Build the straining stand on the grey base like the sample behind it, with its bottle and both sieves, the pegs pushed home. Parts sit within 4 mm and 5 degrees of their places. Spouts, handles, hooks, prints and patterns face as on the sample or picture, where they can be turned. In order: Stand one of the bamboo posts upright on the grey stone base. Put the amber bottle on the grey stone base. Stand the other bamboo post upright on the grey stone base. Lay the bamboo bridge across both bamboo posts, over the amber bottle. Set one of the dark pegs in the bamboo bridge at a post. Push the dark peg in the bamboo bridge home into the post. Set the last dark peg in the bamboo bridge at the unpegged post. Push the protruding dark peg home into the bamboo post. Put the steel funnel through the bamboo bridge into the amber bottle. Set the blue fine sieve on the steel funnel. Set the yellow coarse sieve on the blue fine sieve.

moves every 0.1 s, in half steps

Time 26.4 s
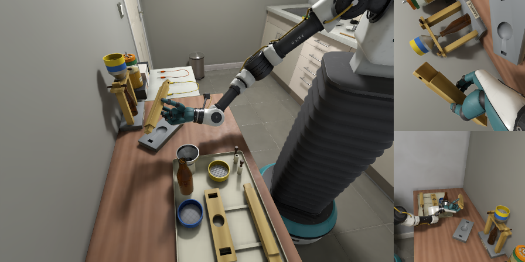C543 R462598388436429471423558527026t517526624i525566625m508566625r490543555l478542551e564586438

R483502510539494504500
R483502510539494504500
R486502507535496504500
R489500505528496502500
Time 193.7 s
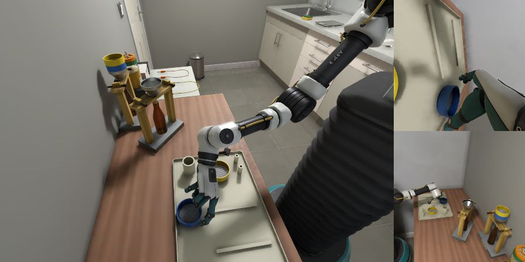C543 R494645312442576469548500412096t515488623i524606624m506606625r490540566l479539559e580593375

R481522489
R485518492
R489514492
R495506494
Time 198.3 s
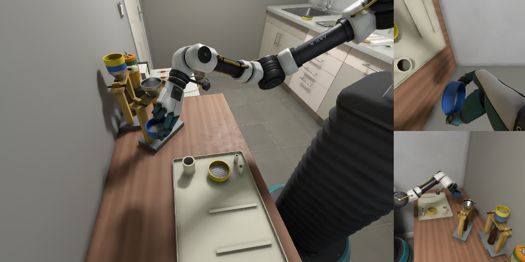C543 R466595359436576487519499402079t515500625i523595627m506592625r490542556l478542551e564579406

R473418583503518501500
R476420584502518499500
R478422585500520500500
R477424588501520502500
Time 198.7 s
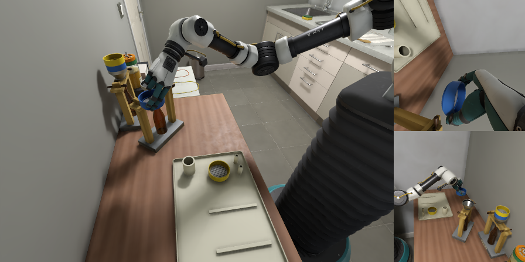C543 R460580376435576496506500400079t515500625i523595627m506592625r490542556l478542551e561570417

R477434592501522502500
R477444597501524502500
R477462601501526502500
R482480597499524503500
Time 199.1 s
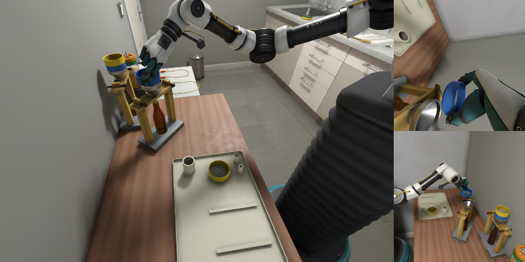C543 R455571396435575507489500401079t515500625i523595627m506592625r490542556l478542551e560562426

R486496582499520503500t498511501r500501500
R491504562501516502500
R497518532
R501526511500504500500
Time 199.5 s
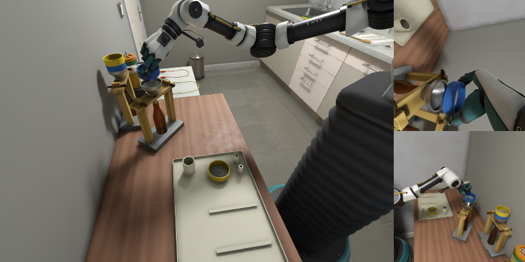C543 R453573408435575513480500402079t514500625i523595627m506592625r490543556l478542551e562559432

R503520501
R504508498
hold
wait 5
R505494496
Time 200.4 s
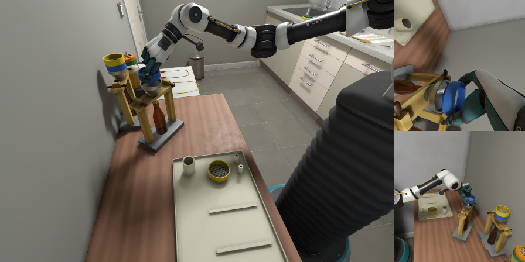C543 R453576408435575513480499402079t514500625i523595627m506592625r490543556l478542551e563560433

hold
R504496498
hold
hold
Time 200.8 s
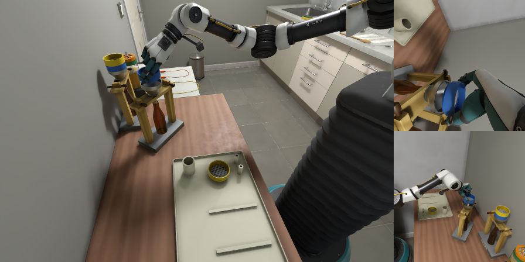C543 R453576407435575513480500402079t514500625i523595627m506592625r490543556l478542551e563560433

R504504498
R504512498
R504516500498500501500
R504514500
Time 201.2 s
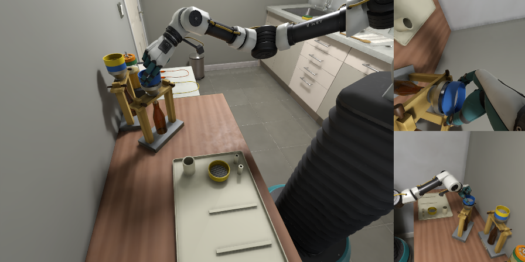C543 R453579407435575512480499402079t514500625i523595627m506592625r490543556l478542551e563561433

R503510501t500511500
R504508498
R503508496
R503508496t500512501i500498500m500487499
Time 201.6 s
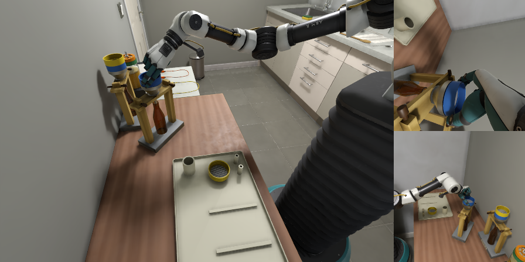C543 R453581407435575512480499402079t514500625i523595627m506592625r490543556l478542551e564562433

hold
hold
Rt501514501m500487499
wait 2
Rt501507501m500493500
Rt500499500m500499500
Rt500498500i500502500m500502500
Rt500496500i500505500m500504500
Rt500491499i500507499m500515500r500499502l500499501
